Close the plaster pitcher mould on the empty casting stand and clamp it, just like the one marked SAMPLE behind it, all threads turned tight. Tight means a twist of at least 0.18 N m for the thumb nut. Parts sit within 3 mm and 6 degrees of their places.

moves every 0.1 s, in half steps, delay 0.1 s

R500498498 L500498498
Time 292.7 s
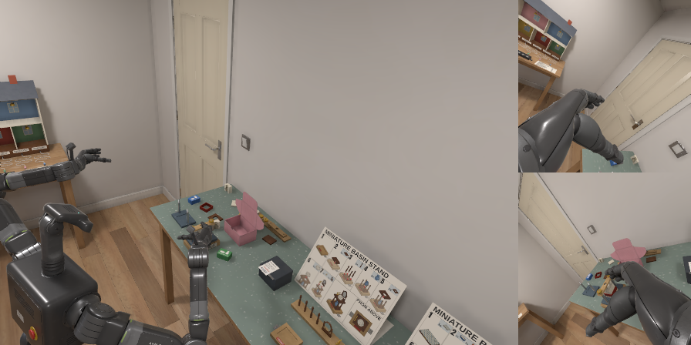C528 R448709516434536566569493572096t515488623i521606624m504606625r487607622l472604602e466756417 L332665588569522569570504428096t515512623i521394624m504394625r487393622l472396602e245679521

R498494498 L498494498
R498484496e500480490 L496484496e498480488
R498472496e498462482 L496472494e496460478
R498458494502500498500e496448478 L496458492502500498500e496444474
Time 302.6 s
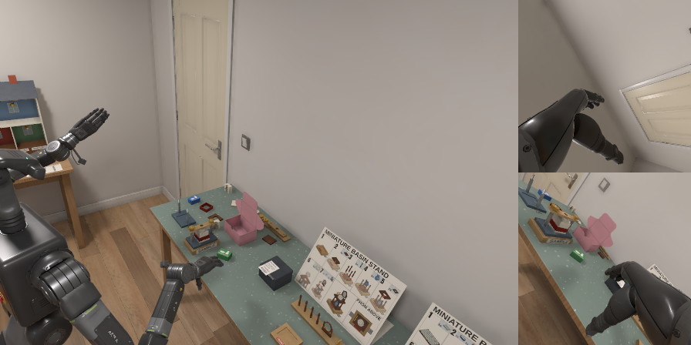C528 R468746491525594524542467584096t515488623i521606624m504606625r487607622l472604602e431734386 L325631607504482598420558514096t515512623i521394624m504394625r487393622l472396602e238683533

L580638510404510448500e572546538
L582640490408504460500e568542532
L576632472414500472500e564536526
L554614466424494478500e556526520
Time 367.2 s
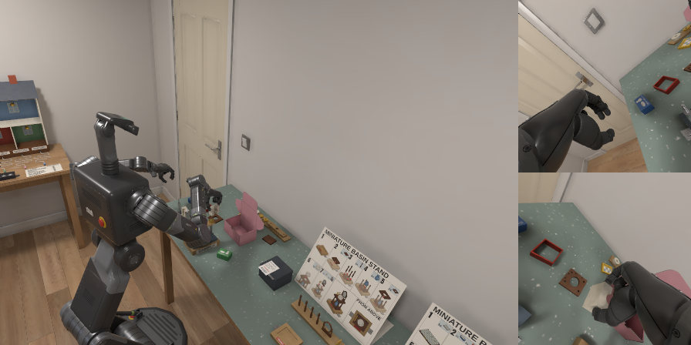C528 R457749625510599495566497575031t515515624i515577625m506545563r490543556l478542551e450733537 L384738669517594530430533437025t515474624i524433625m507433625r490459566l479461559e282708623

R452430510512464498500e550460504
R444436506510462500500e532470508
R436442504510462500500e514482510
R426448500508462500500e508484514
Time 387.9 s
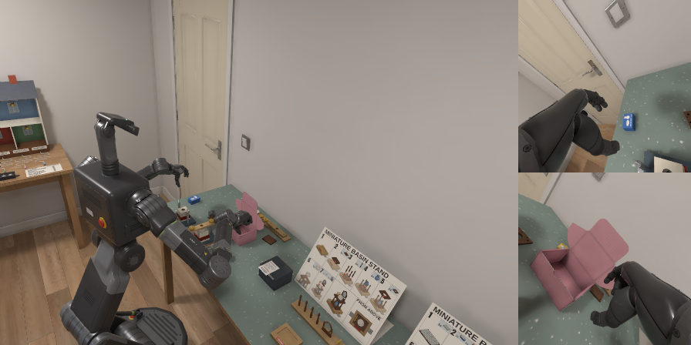C528 R501746575526594524545466583041t515508624i515585626m506543574r490540566l478539560e477714465 L409726652516595525471529409069t515495625i524411625m507411625r490460566l478461559e327731622

L488458538500482484500
L492470526498486488500
L494482516
L496492508500496498500
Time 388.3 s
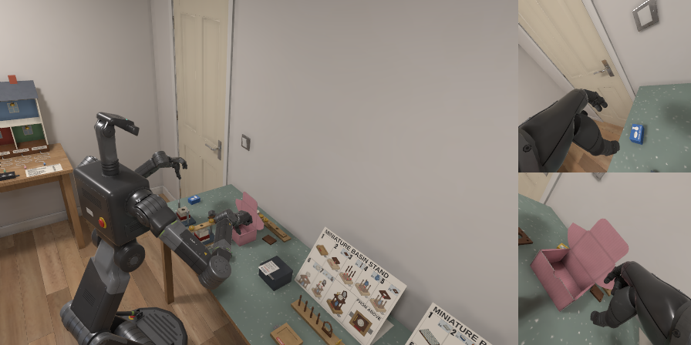C528 R501746575526594524545466583041t515508624i515585626m506543574r490540566l478539560e477714465 L407719659523594527486530406069t515495625i524411625m507411625r490460566l478461559e330729623

hold
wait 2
Lt500501500i499498500m499504499
Lt500506500i497492500m498518492
Lt500512500i494487500m499539473
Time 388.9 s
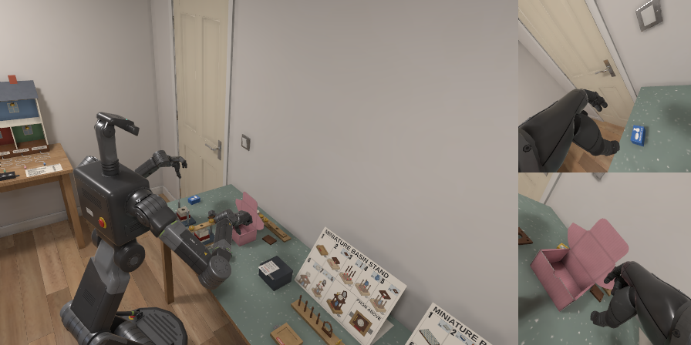C528 R501746575526594524545466583041t515508624i515585626m506543574r490540566l478539560e477714465 L407718660523593527486531406069t515495625i524411625m506412625r490460566l478461559e330729623

L498498500t500515499i494487499m500539459
Lt500511498i494491498m503524463
hold
Lm500503491
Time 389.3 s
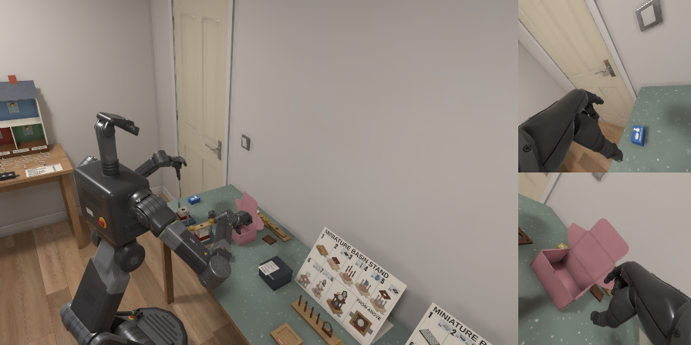C528 R502746575526594524545466583041t515508624i515585626m506543574r490540566l478539560e477714465 L407718660523593527486531406070t515510624i517396624m506455586r490460566l478461559e330729623

Lm500501494
hold
B502499494
B506497481
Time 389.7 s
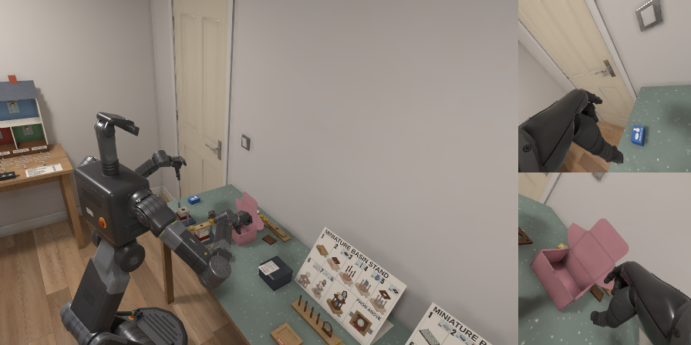C528 R502746575526594524545466583041t515508624i515585626m506543574r490540566l478539560e477714465 L407718660523593527486531406071t515512623i515394624m506457575r490460566l478461559e330729623

B511494465
B516491452
L506500500500500500500 B519489441
B522488432
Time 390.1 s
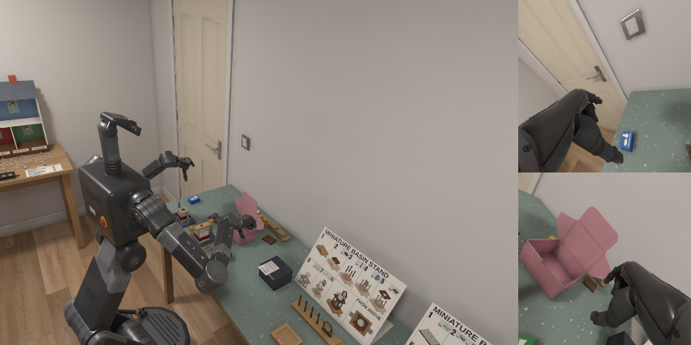C528 R509745565528593521552466578041t515508624i515585626m506543574r490540566l478539560e476714457 L422718658525593525478531407072t515512623i515394624m506457574r490460566l478461559e343729628

B523487425
L498498500 B524486424
B523486426
B522487429
